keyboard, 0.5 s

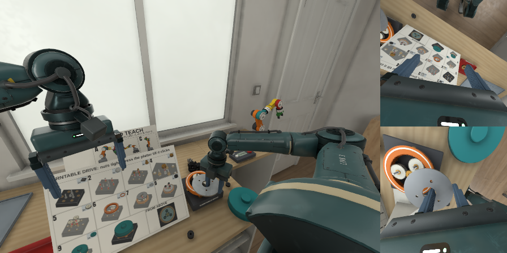R 95 446 413, 0 100 0, 82 0 -58, 42. L -210 218 234, 0 100 0, -74 0 -68, 110. Base. Camera 574, 0 40 91, 100 0 0

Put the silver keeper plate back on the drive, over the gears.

R> a27 f18 w47 e25 x9
